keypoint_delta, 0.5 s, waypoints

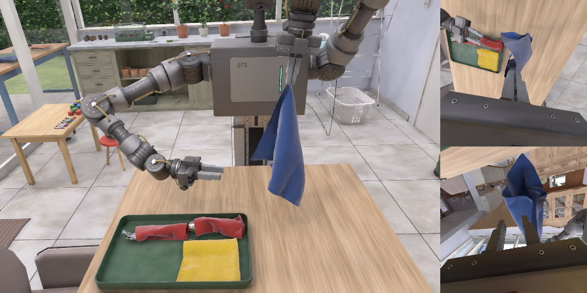R -28 556 844, 97 0 -24, 24 1 97, 31. L 187 259 855, -13 99 -4, 99 13 -3, 2. Base. Camera 756, -2 48 88, 100 4 0

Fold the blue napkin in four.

R500500500 L500500500504500500496499500 B500500500
